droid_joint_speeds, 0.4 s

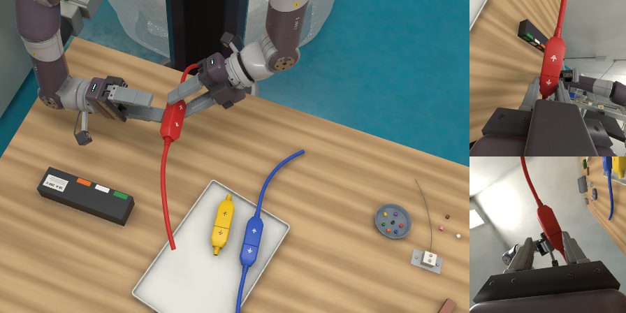R joints 3 72 18 84 -82 -105 -75, 467 5 200, 15 95 26, -12 28 -95, 56. L joints 7 46 0 130 -74 -57 73, 446 57 200, 36 -77 -53, -11 -60 79, 33. Torso joints 791. Camera 1017 211 1163, -44 -3 -90, -17 98 5

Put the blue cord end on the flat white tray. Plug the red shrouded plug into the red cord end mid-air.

[0.00, -0.01, 0.00, 0.01, 0.00, 0.00, 0.00, 0.40, -0.22, -0.24, 0.01, 0.06, 0.75, 0.46, -0.62, 1.00, 0.000]
